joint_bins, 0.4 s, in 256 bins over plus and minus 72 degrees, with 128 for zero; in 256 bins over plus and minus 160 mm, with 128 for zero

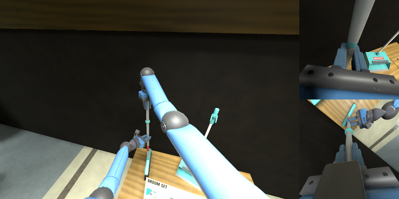R joints -20 79 31 0 -110 164, 713 16 755, 0 0 -100, -59 81 0, 18. L joints -7 25 53 69 -38 100, 715 13 444, 66 -65 -37, -70 -71 0, 18. Torso joints 833. Base. Head 0 34. Camera 119 0 1221, 82 0 -57, 0 -100 0

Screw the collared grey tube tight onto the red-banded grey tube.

128 128 128 128 128 131 89 128 128 128 128 128 128 1 128 128 128 128 128 128
